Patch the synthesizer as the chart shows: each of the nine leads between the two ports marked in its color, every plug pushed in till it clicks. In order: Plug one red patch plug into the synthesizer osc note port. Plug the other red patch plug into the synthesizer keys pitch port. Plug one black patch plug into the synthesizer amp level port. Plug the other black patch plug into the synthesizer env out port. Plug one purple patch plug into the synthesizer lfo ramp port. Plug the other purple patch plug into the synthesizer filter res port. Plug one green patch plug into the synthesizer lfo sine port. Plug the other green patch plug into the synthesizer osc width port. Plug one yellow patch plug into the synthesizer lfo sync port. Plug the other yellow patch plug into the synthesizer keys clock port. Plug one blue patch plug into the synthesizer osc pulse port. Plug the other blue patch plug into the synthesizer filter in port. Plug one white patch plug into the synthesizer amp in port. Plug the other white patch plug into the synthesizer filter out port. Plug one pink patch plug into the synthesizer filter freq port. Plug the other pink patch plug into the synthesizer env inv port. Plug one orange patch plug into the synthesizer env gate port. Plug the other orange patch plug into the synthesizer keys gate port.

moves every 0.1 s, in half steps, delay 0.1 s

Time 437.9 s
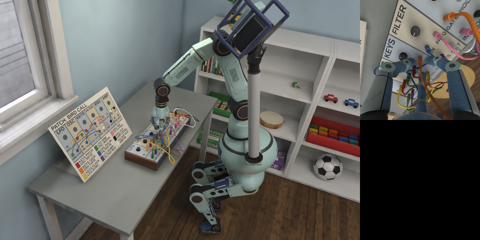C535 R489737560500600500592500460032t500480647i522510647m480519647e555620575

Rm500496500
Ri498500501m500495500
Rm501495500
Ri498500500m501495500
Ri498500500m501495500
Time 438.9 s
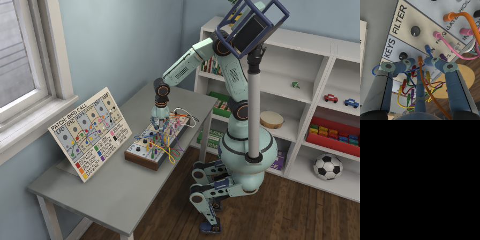C535 R489737560500600500592500460023t500480647i517510647m484510647e555620575

R498504499t500506500i495497500m504496500
R498510499
R500510500t500506500i495497500m504497500
R500506500t500506500i494497500m505497500
Rt500506500i494497500m504497500
Rt500506499i494497499m505496499
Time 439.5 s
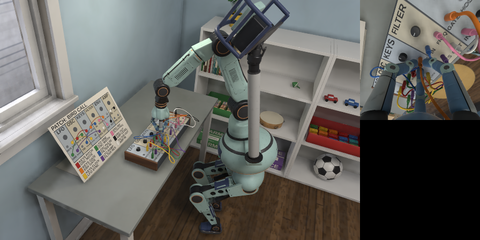C535 R489738559500600500592500460011t500487647i513506647m489507647e554620575

Rt500506500i498499499m505496500
Rt500502499i496498498m502498499
R500504500t500507496i489494494m508494495
R500510500t500508496i488494495m509494495
R500512500
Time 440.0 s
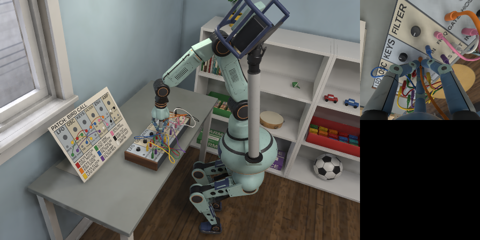C535 R489738559500600500592500460003t500491647i510505647m492506647e554620575

R497516501t500507497m508494495
R497518501
R499518502
R500518500
R498518499
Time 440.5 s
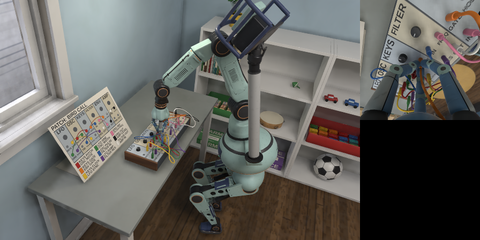C535 R489739560500600500592500460002t500492647i509505647m492506647e553621575

R498516499500500500500
R500512500
R500510500
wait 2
R498508499t500505497i491495495m507495496
R498504499t500500498i497499497m501498498
R498496499t500493499i503502498m495501499
R500482500t500492500i505504499m493503500
R500458500t500492501i506504500m493503501
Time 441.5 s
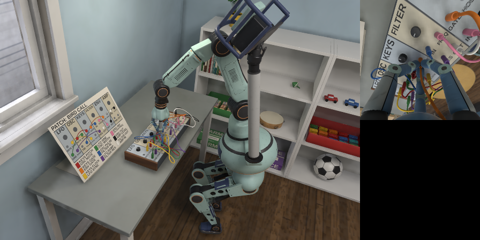C535 R489739560500600500592500460005t500490646i510505647m491506646e553620575

R500442500t500496501i504503501m493502501
R500444500t500499500i502501500m498501500
R500448500
R500434500m501499500
R500420500
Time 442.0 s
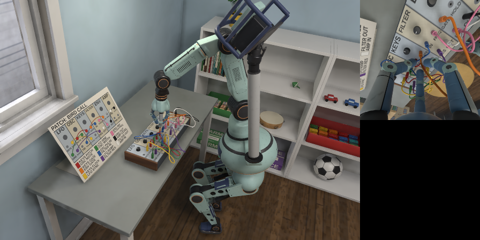C535 R489725560500600500592500460019t500483647i515509646m484509647e561617577

R500426500
R500442500
R500460500
R500474500
R500486500
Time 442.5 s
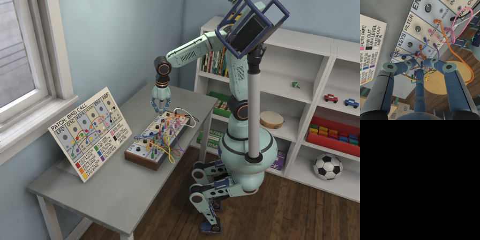C535 R489708560500600500592500460018t500483647i515509646m485508647e568615578

R500494500
hold
hold
hold
R500478500t500488500i510506500m490506500
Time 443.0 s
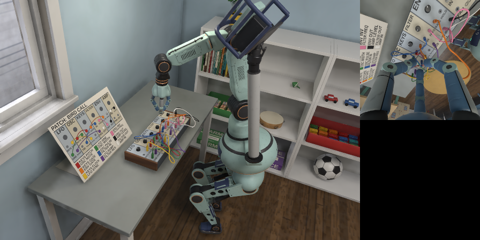C535 R489706560500600500592500460018t500483647i515509646m485508647e569615578

R500456500t500476500i521512500m479512500
R500446500t500467500i529516501m471517500
R500448500
R500458500
R500472500i505503499
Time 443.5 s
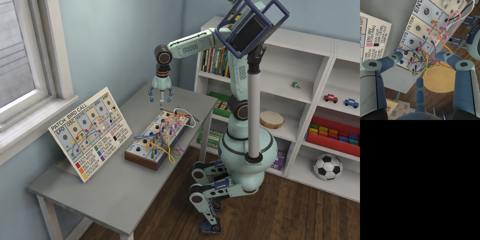C535 R489694560500600500592500460083t500450647i543524647m458524647e572614579

R500484500
R500492500
hold
hold
hold
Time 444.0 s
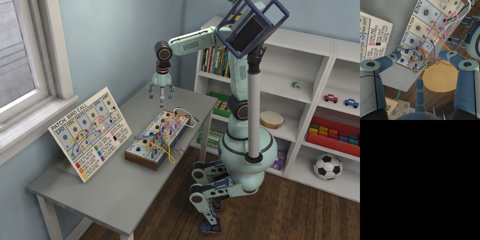C535 R489691560500600500592500460088t500448647i545526646m455526647e572614579

hold
hold
hold
hold
hold
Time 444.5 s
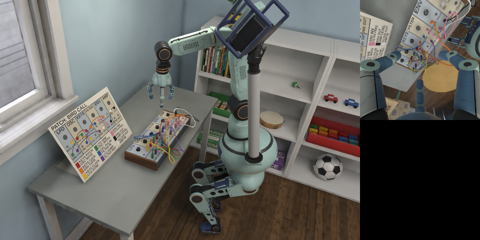C535 R489691560500600500592500460088t500448647i546526646m455526647e572614579

hold
hold
hold
hold
hold
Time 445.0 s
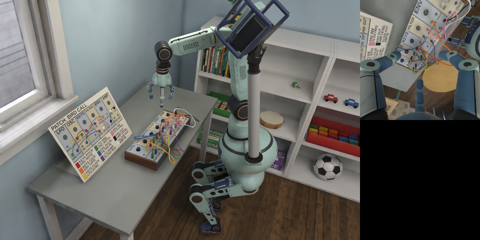C535 R489691560500600500592500460088t500448647i546526646m455526647e572614579

done
